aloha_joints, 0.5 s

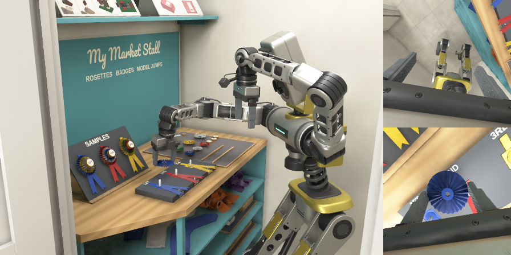R joints 93 28 -85 78 -99 103 117, 535 -180 951, 7 -20 -98, -93 -36 1, 74. L joints 154 34 -110 100 143 -101 61, 314 135 1191, 0 0 -100, 0 -100 0, 110. Torso joints 348. Base. Camera 789 1346 1533, -23 -93 -27, -97 24 0
[2.688, 0.600, -1.923, 1.743, 2.502, -1.764, 1.070, 1.00, 1.631, 0.491, -1.486, 1.359, -1.729, 1.795, 2.041, 0.67, 0.348, 0.000, 0.000, 0.000]

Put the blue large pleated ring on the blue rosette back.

[2.688, 0.599, -1.923, 1.744, 2.502, -1.763, 1.070, 1.00, 1.627, 0.154, -1.500, 0.986, -1.752, 1.771, 2.050, 0.67, 0.348, 0.000, 0.000, 0.000]
